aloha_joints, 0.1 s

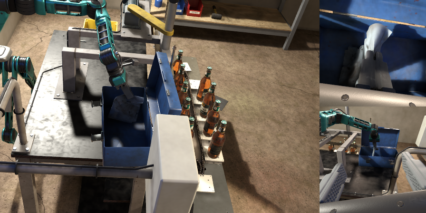R joints 35 9 3 123 -78 93 -37, 350 -58 457, -8 99 -7, 96 9 26, 94. L joints 81 96 -96 86 61 -68 -89, 329 704 188, 8 49 -87, 100 1 9, 2. Torso joints 140. Camera 1567 627 1177, -76 13 -64, 6 99 14
[1.411, 1.680, -1.673, 1.504, 1.069, -1.180, -1.547, 0.03, 0.604, 0.151, 0.055, 2.150, -1.370, 1.628, -0.653, 1.00, 0.140]

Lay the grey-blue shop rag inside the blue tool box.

[1.363, 1.589, -1.720, 1.396, 1.086, -1.046, -1.483, 0.00, 0.604, 0.151, 0.055, 2.149, -1.369, 1.628, -0.653, 1.00, 0.140]
